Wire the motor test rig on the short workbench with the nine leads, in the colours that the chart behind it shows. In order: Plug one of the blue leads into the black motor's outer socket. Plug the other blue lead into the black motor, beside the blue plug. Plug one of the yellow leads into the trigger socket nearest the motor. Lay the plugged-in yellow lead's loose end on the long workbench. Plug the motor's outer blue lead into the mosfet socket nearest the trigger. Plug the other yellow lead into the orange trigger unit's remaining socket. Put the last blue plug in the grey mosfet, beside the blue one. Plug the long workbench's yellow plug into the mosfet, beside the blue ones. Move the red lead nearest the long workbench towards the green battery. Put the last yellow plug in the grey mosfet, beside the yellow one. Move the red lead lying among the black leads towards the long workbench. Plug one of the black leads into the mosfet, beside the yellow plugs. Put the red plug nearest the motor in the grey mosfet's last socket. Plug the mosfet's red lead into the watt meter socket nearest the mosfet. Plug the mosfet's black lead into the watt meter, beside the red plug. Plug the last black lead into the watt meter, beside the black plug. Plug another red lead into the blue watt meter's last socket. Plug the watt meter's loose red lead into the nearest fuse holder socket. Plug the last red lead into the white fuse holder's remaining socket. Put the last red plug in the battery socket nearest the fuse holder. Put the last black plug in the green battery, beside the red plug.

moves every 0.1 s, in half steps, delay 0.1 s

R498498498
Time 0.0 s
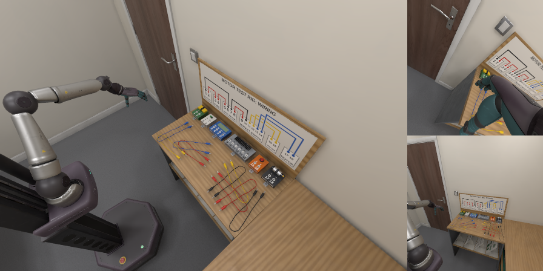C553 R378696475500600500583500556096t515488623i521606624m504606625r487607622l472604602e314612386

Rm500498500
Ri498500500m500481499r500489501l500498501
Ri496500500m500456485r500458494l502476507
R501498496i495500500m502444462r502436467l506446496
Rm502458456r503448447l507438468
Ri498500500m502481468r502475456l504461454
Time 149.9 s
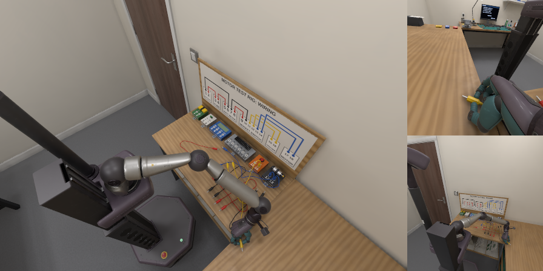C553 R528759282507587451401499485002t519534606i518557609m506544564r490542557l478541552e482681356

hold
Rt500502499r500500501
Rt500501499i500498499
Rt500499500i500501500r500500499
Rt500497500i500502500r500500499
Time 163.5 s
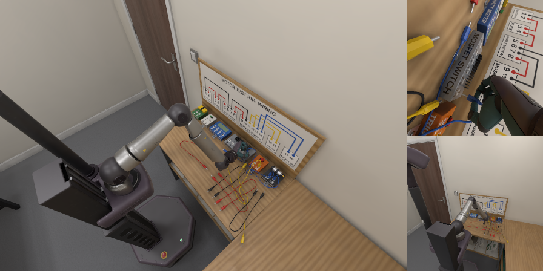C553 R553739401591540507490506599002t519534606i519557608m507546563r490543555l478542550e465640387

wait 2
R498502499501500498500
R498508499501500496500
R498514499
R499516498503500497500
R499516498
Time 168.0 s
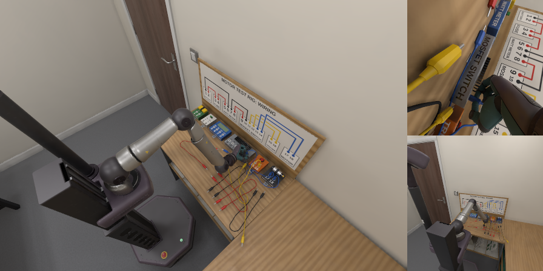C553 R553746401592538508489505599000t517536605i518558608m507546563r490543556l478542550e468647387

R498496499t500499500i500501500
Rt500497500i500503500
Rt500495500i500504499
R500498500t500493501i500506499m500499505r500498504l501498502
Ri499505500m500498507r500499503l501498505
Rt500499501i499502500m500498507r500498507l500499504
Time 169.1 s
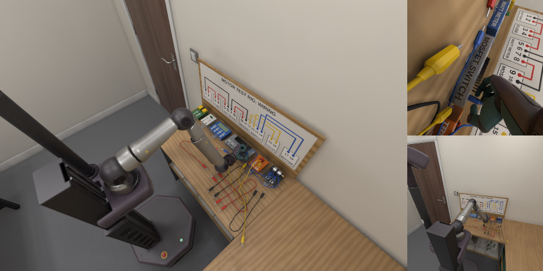C553 R552745401592538507490505599009t517530606i518565607m507543574r490541563l479539559e467645388

R438478469501528525500r500500502
R429476456502542538500r500500502
R424476444506554547500
R424478438510560553500
R426480438514562556500
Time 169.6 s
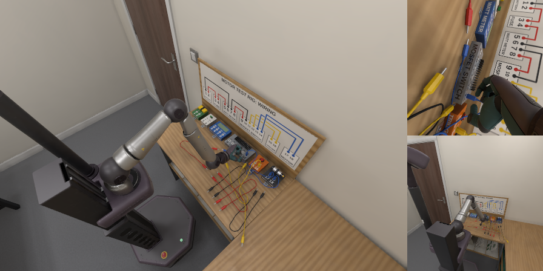C553 R539742392582557487513504599009t517530606i518565607m507543574r490540566l479539559e459628387

R430480439520564555500
R433480442524564554500
R436482445527564551500
R443482449532564548500
R449484453535564545500
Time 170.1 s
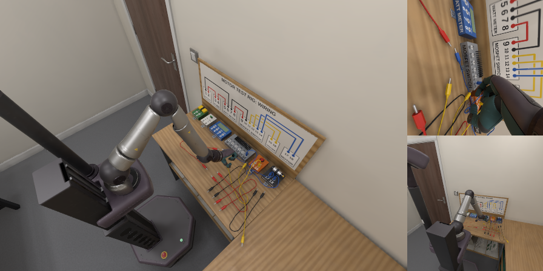C553 R524739380545584470553502585009t517530606i518565607m507543574r490540566l479539559e455611376

R457484459540564542500
R463486463543564539500
R469486469547564534500
R476488475550564528500
R484490483553564525500
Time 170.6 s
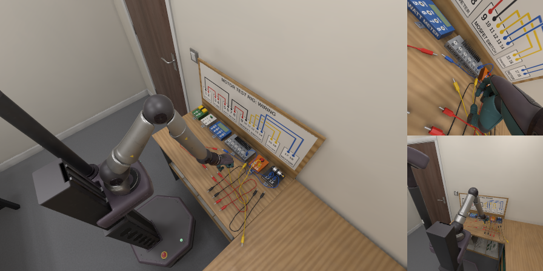C553 R514737373509599486584500554009t517530606i518565607m507543574r490540566l479539559e457604356

R492490490554564521500
R501492498554562515500
R507494504553560510500
R514496510550556506500
R521498514547552503500
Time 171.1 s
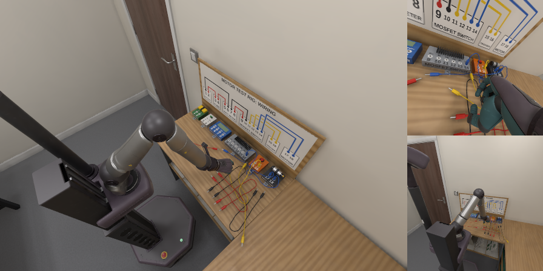C553 R513736374498598522599499513009t517530606i518565607m507543574r490540566l479539559e460605340

R524498519541546501500
R524500519536542497500
R521500516528532497500
R513500512519522497500
hold
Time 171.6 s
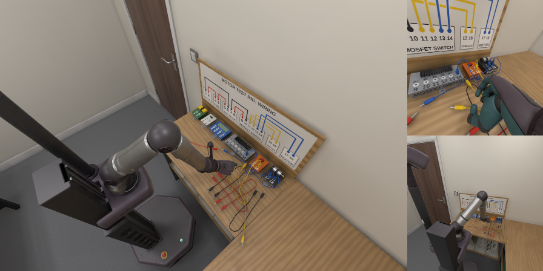C553 R519736378508589546598500483009t517530606i518565607m507543574r490540566l479539559e465609336

R503498505
R499498502502502499500
hold
hold
hold
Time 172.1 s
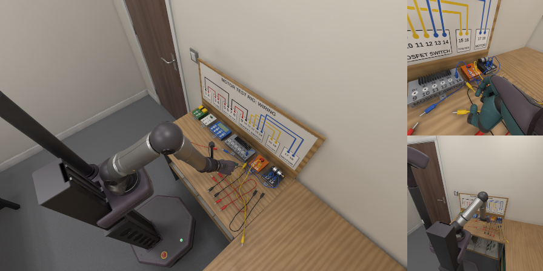C553 R519735379511587549598500479009t517530606i518565607m507543574r490540566l479539559e465610336

R509502498500508500500
R521504500500516500500
R541512501500528500500
R560518502500536500500
R570528501498540499500
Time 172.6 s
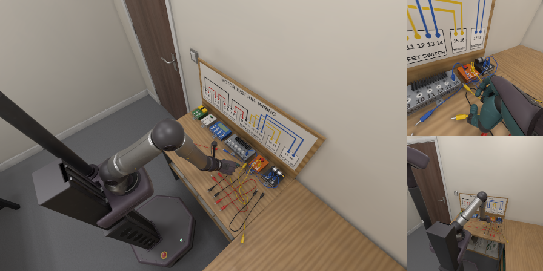C553 R525737379516587547595500467009t517530606i518565607m507543574r490540566l479539559e466611342

R574532502498540499500
R568538502498538499500
R558538501500536500500
R541534501500530500500
R527524499500522500500
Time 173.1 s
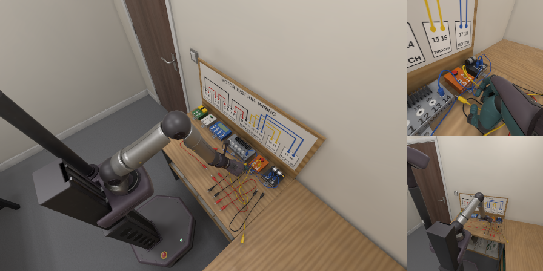C553 R539745379527587541583500444009t517530606i518565607m507543574r490540566l479539559e470620358

R513514499
R504508499
hold
hold
hold
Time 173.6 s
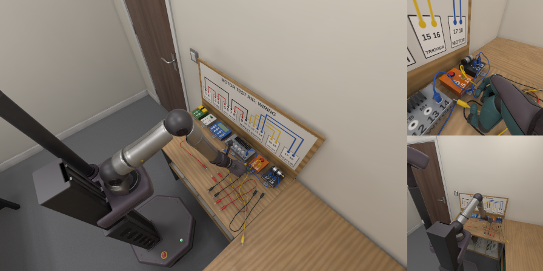C553 R541747379529587540580500440009t517530606i518565607m507543574r490540566l479539559e470622362

hold
R505506505500502500500
R512516516500504500500
R523532529
R529542537501506498500
R526550532
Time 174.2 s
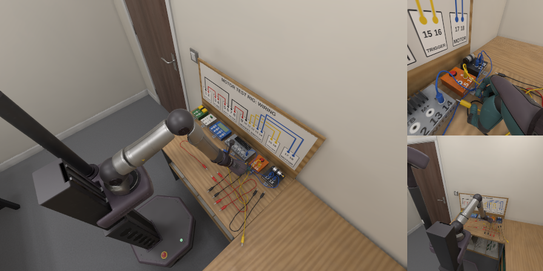C553 R544751383530587539579500439009t517530606i518565607m507543574r490540566l479539559e471627366

R519548522
R509538511
R503526505
hold
R498506499i499500501
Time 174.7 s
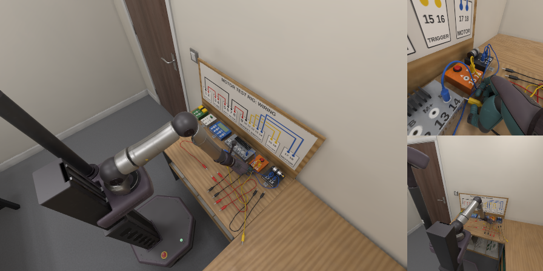C553 R546758386532587539578500437009t517530606i518565607m507543574r490540566l479539559e473635370

hold
hold
hold
Rt500502500i500497500
Rt501505500i501495500
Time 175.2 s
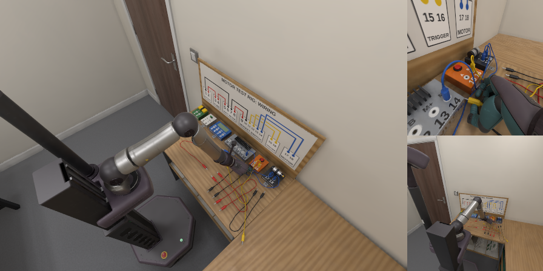C553 R546758386532587539578499437009t517530606i518564608m507543574r490540566l479539559e473635369

Ri501495500
Rt500503500i501494500
Ri501494500
Rt500499499i500497498
Rt501505497i501494496m500500498r500500498l500501498
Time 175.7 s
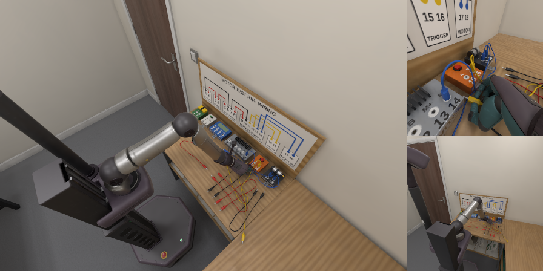C553 R546759386531587539578500437003t517533607i519558609m507543574r490540566l479539559e473635369

Rt501510495i502491494m500500497r500500497l501500497
Rm500500497l501500497
R498494499i501491496m500500497r500500497l501500497
R498488499m500500497r500500497
R493478494t501509496m500500497l500500498
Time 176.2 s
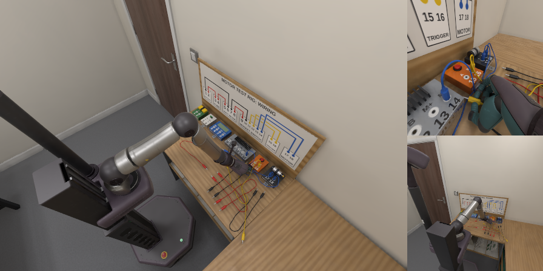C553 R546758386531587539578500437001t517534606i518557608m507544570r490540562l479539555e473634369

R487470486i502491495m500500497r500500497l500500498
R482466481
R482468481m500500497r500501497l500501498
R486478484
R492486490t501510495m500500497
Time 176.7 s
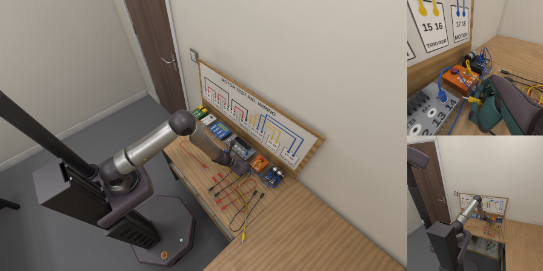C553 R544752383532587539578500437001t517534606i519557608m507544565r491541558l479540552e472629367

Ri501490495m500501498r499501498l500501499
hold
hold
hold
Rm500501499r500502499l500501499
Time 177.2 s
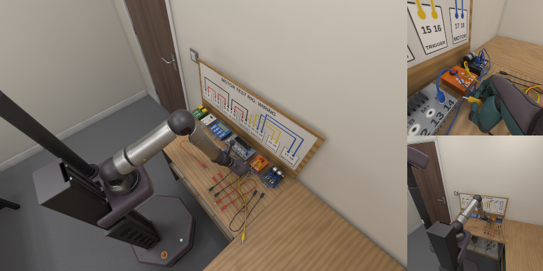C553 R543752383531587539578500437001t517534606i518557608m507545563r490542556l478541551e471628366

hold
hold
hold
hold
R495492495495494503500t502511495i503489494
R492486492490484506500t502513494i503488493
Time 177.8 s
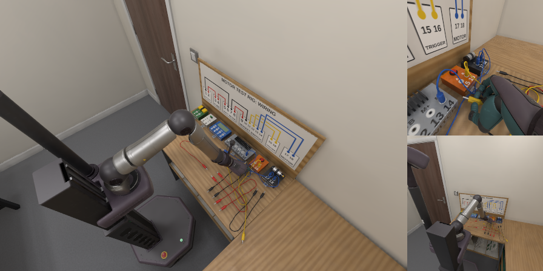C553 R543752383531587538578500438002t517534606i520557608m507546562r490543555l478542550e471628367

R488474484480466511500
R483468479473450515500t502513493
R484460477466438518500
R484460477462434517500
R489460480459430514500
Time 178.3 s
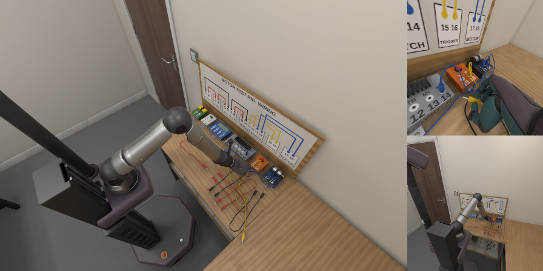C553 R540746379511595528594499466001t517534606i518557608m507546562r490543555l478542550e468620363

R492462483456430509500
R497464487455428504500
R501468490454428500500
R505470495455428496500
R509474498457430492500
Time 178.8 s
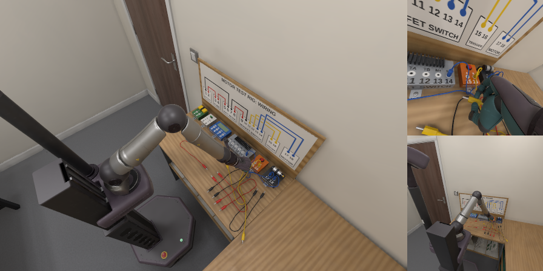C553 R539740375501600500599499515001t517534606i519557608m507546562r490543555l478542550e465614359

R514476502458430486500
R516480502459430483500
R519484507462430479500
R522486510465428476500
R526490511466428472500
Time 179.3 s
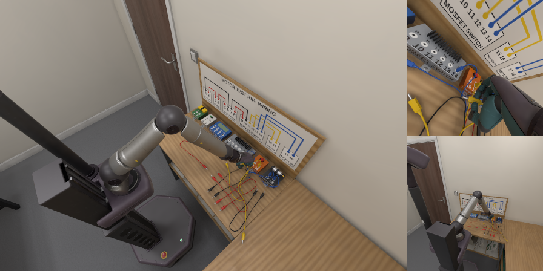C553 R543736375519595476580500560001t517534606i519557608m507546562r490543555l478542550e465613356

R527492514470428467500
R529496516473430463500
R530498519477430463500
R532502521482430460500
R533504522484430458500
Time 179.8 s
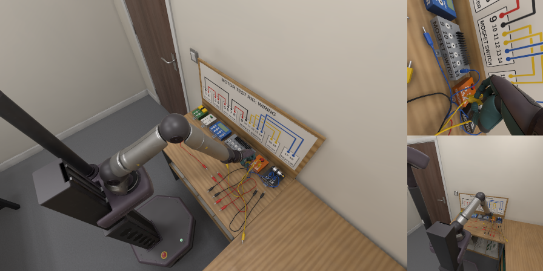C553 R551735379553582476541500591001t517534606i519557608m507546562r490543555l478542550e470617348

R533506522489430458500
R535508522493432459500
R533512522498436460500
R532514521500440463500
R528514520503446468500
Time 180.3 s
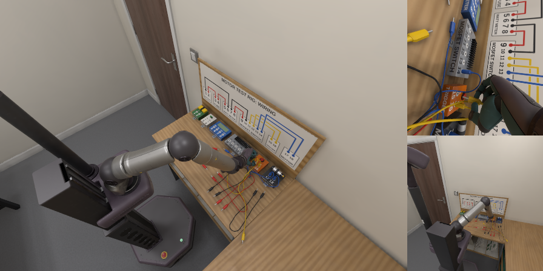C553 R560736384579562503496500600001t517534606i519556608m507546562r490543555l478542550e477628337

R522512517504452472500
R515510512504464478500e521554483
R510508509504474485500
hold
R503500503501492496500
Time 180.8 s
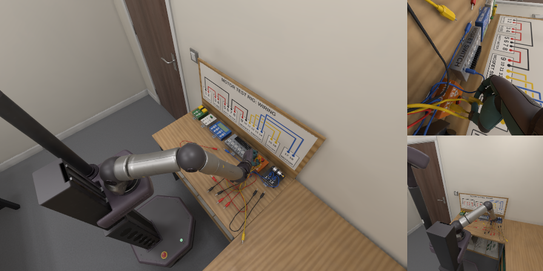C553 R563738388584549524472500596001t517534606i519556608m507546562r490543555l478542550e481638334

hold
hold
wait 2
R496502501
R496508501499500504500
R493516502
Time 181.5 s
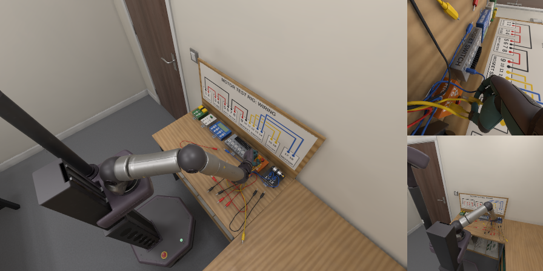C553 R564738388583549526471500596001t517534606i519556608m507546562r490543555l478542550e481638334

R494520500498500506500
R494522500
R496520499
R498520499
R498518499
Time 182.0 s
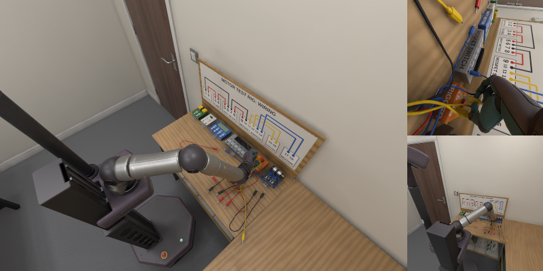C553 R563742388582552525471500596001t517534606i519556608m507546562r490543555l478542550e482641335

R498514499
R496512499
hold
hold
hold
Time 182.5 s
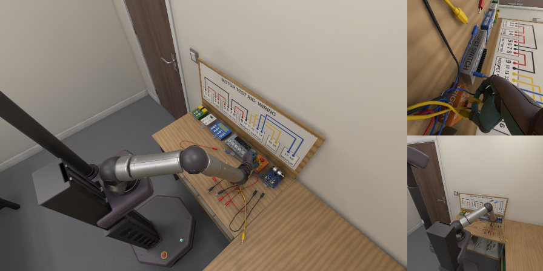C553 R563744389582551525471500596001t516535606i518557608m507546562r490543555l478542550e482643335

hold
R499506498t503515492i503485491l500500501
R499508498t504522487i504480486m500499501r500500501
R497512495t505522486i505479485
R497516495
R498518493t505522486
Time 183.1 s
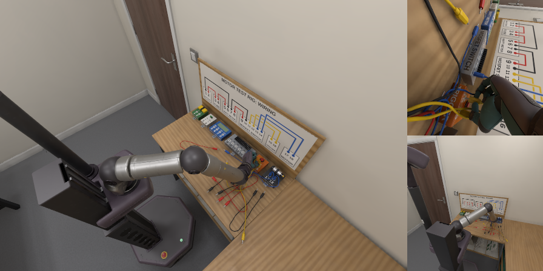C553 R563745388582551525471500596001t516535606i519557608m507545563r490543556l478542551e482643335

R498522491
R499526489
R497530487
R496530484
R496530484
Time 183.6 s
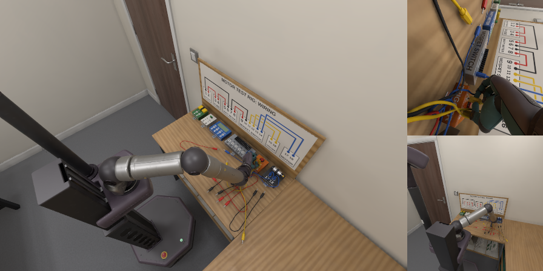C553 R563747388582551526470499596000t515536605i518557608m507545563r490543556l478542551e483646335

hold
hold
R495520486
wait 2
R496508493
R499498498
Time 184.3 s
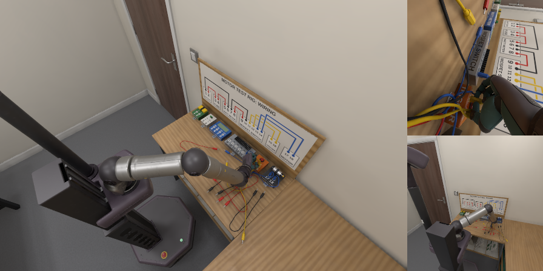C553 R563747388582551526470499596000t515536605i518558608m507545563r490543556l478542551e483646335

R498494499
R499492502
hold
hold
Rt503518489i504481487m500501499r500500499l501500499
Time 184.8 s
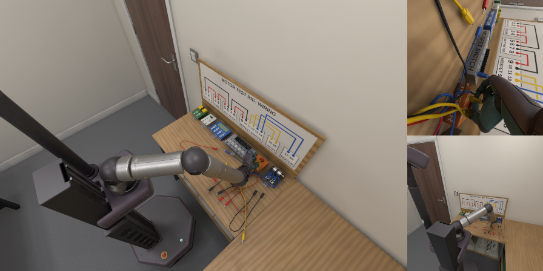C553 R563747388582552525471500596000t517536606i518557608m507545563r490543556l478542551e483645335

Rt503518490i504481488
Rt504520488i505479486
Rt504522486i505478484
Rt503520488i504480486m500499501r500500501l500500501
Rt502510494i502490493m500499505r500499502l501498502
R498496499t501499500i500503498m500500507r500498505l501497505
Rt500494501i499508500m499499510r500497509l501498508
R498496499t500493501i499508499
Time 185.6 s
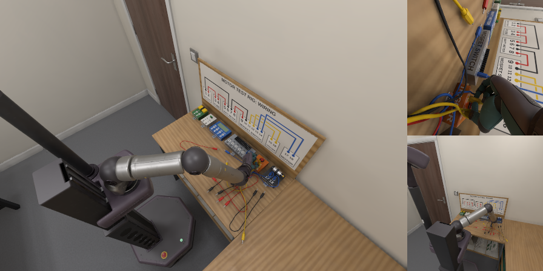C553 R563746388582551525471500596002t518535606i518559608m507545568r490541559l479540554e483644335

Rt500493501i499507500m500499504l500500504
Ri500502500m500500502r500500502
Rt500496501i500499500
R497498497
R491496495i500499500
